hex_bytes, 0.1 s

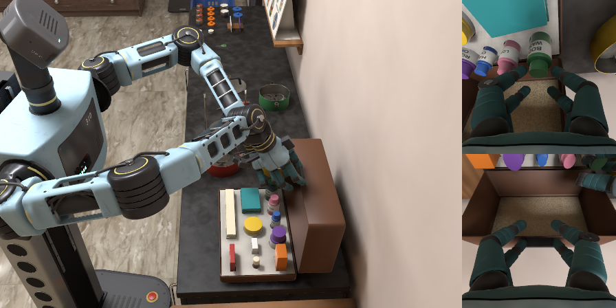R 161 773 762, 57 82 2, -3 0 100, 36, tips 19 -26 131, 19 26 131, -19 31 132, -19 -28 132. L 141 908 878, 50 85 -16, 22 5 97, 35, tips 18 25 131, 19 -26 131, -19 -22 130, -19 22 130. Base. Camera 1013, 0 68 74, 100 0 0

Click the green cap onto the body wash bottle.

800800800800800800AE38008008008008008008008008008008008007E97FE7D8800800800B03800800800800800800800800800800800800800800800
